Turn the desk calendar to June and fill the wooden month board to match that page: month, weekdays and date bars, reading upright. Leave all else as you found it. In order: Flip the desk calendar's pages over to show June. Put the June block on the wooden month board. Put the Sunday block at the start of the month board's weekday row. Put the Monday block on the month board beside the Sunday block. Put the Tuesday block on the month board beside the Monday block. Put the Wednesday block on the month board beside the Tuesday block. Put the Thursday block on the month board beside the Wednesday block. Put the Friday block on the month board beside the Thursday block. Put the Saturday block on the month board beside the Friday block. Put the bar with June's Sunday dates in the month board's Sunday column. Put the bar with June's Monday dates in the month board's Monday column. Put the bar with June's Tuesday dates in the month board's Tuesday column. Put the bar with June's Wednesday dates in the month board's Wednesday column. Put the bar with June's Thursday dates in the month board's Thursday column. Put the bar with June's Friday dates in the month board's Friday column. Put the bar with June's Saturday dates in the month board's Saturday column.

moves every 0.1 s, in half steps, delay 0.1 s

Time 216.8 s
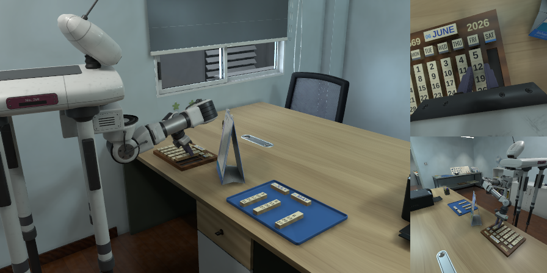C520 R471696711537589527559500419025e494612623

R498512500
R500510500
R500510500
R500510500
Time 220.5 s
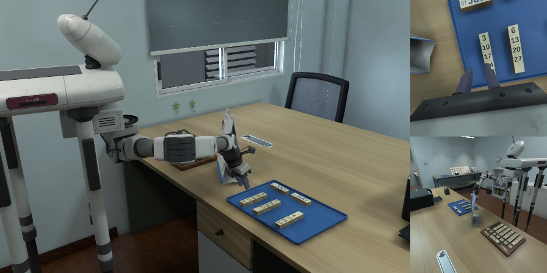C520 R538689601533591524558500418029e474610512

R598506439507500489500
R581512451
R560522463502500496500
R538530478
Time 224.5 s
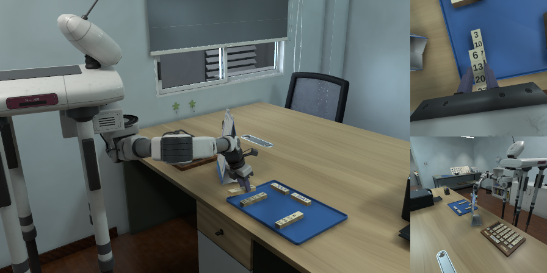C520 R526689602524595518558500419025e474606514

R377498568484500522500e545496541
R379500574486500520500e556512550
R386500581490500517500e562504568
R393500588492500515500
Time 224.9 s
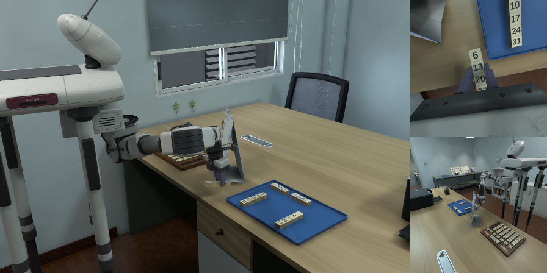C520 R502688616512599508558500419025e484605525

R402500597495500511500
R411500604
R424500613
R435500620504498498500
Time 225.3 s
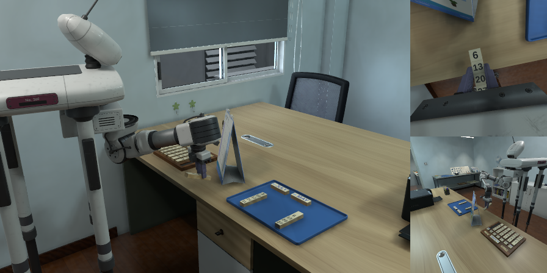C520 R483688636507600505558500418025e497604548

R447500626507498491500
R460500629511500487500
R477500635512500483500
R489500638516500478500
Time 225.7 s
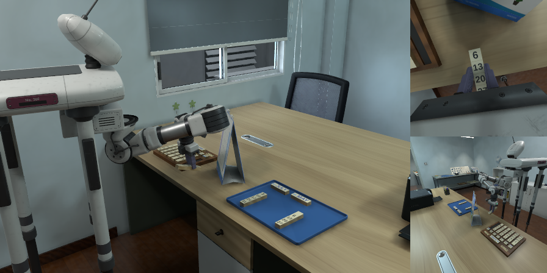C520 R474689662515598511558500419025e503604578

R503498638519500474500
R511498634519500474500
R515496623517498476500
R518498609514498480500
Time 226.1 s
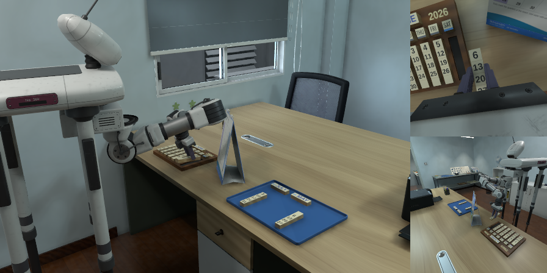C520 R475689689531592522558500419025e500605602

R516504587511500487500
R513512563507500491500
R508520533
R505524511
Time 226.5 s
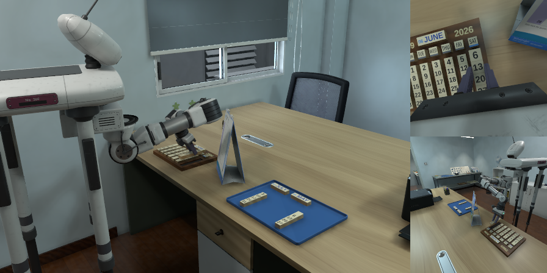C520 R477691703538589527558500419025e498609613

R502520502
R502514500
R502508500
R502506498
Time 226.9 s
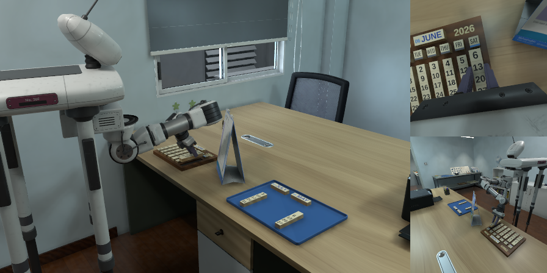C520 R477694703538589527559500419025e498611613

R500504500
R500504500
R500502500
hold
